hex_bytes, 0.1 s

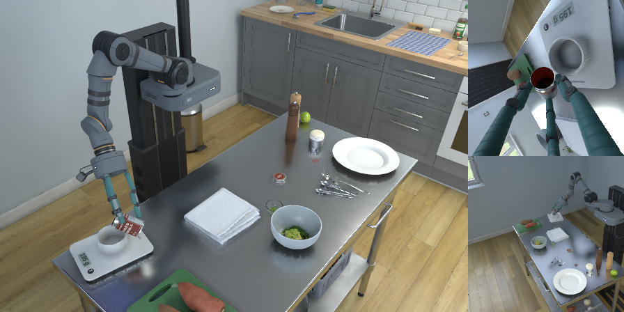R -313 882 930, 33 74 -59, -74 59 32, 56. Base. Camera 1009, 1 57 82, 100 -1 0

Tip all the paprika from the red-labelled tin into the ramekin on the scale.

8167FE8048037E98BF9F7800800800
